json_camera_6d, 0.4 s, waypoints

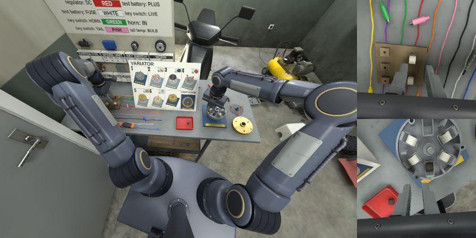R 182 -54 679, 0 52 85, 83 48 -29, 17. L -433 -134 764, 0 52 86, 2 86 -52, 28. Base. Head 17 59. Camera 676, 0 -52 -85
{"right": {"position": [0.182, -0.054, 0.679], "rotation": [0.561, -0.706, 0.431, 0.827, 0.479, -0.293], "gripper": 0.017}, "left": {"position": [-0.433, -0.134, 0.764], "rotation": [1.000, -0.020, 0.007, 0.021, 0.855, -0.518], "gripper": 0.028}, "base": [0.000, 0.000, 0.000], "head": [0.293, 1.022]}

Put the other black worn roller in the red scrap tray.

{"right": {"position": [0.224, -0.062, 0.691], "rotation": [0.562, -0.707, 0.430, 0.827, 0.478, -0.295], "gripper": 0.017}, "left": {"position": [-0.434, -0.134, 0.764], "rotation": [1.000, -0.020, 0.007, 0.021, 0.855, -0.518], "gripper": 0.028}, "base": [0.000, 0.000, 0.000], "head": [0.292, 1.022]}
